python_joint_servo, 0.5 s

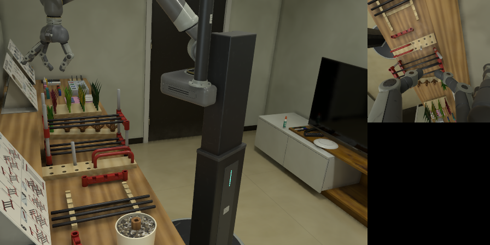R joints -50 33 -4 81 -19 76 -17, 492 455 495, 2 1 -100, 76 65 3, 26, tips 0 -25 175, 30 124 157, 0 24 178, -30 124 157. Torso joints 948. Base. Camera -872 1225 846, 59 -72 -36, -75 -65 6
arm.servo_j([-0.864, 0.584, -0.073, 1.408, -0.340, 1.329, -0.297])
arm.gripper.move(0.026)
arm.move_thumb(0.000, -0.025, 0.175)
arm.move_index(0.030, 0.124, 0.157)
arm.move_middle(0.000, 0.024, 0.178)
arm.move_ring(-0.030, 0.124, 0.157)
torso.move(0.948)
base.move(0.000, 0.000, 0.000)

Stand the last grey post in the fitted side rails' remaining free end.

arm.servo_j([-0.861, 0.604, -0.035, 1.674, -0.251, 1.001, -0.383])
arm.move_thumb(0.000, -0.026, 0.175)
